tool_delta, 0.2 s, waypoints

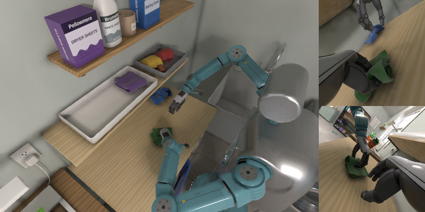R 122 835 700, -26 93 -27, -65 -37 -67, 39, tips 15 20 124, 21 74 126, 4 74 125. L 55 906 538, -7 97 23, 31 24 -92, 18, tips 16 -36 121, 21 -66 124, 4 -71 124. Base. Camera 1787, 2 75 66, 100 -3 0

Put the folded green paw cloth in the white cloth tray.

R500500500500500500501t500500500i499501500m500500500 L500495502505500500512t499510503i500498501m500501501 B500501500
